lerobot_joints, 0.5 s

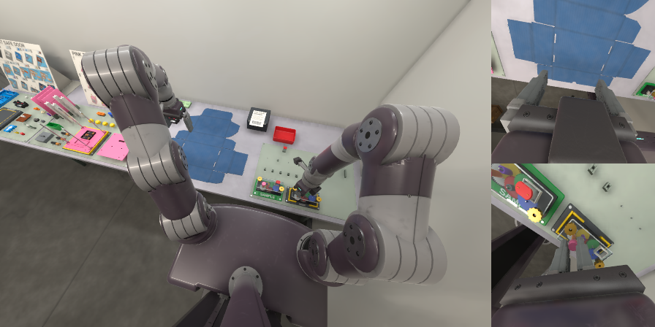R joints -8 5 41 122 1 13 137, 298 -154 78, -2 0 -100, 77 -64 -1, 17. L joints 33 29 2 97 0 53 -33, 417 417 212, 0 0 -100, 0 -100 0, 94. Torso joints 696. Base. Camera 6 17 751, 48 12 -87, 24 -97 0
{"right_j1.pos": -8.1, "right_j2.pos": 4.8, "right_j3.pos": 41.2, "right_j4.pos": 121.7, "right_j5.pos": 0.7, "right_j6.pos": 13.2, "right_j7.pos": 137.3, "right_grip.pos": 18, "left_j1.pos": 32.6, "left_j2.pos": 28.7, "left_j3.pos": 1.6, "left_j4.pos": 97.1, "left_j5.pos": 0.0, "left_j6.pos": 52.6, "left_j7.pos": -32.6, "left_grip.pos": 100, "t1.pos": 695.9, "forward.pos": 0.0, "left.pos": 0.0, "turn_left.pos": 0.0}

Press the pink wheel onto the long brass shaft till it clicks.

{"right_j1.pos": -8.1, "right_j2.pos": 6.7, "right_j3.pos": 42.6, "right_j4.pos": 120.6, "right_j5.pos": 0.8, "right_j6.pos": 10.8, "right_j7.pos": 137.2, "right_grip.pos": 0, "left_j1.pos": 32.6, "left_j2.pos": 28.8, "left_j3.pos": 1.6, "left_j4.pos": 97.0, "left_j5.pos": 0.0, "left_j6.pos": 52.6, "left_j7.pos": -32.6, "left_grip.pos": 100, "t1.pos": 695.9, "forward.pos": -0.1, "left.pos": 0.2, "turn_left.pos": 0.0}
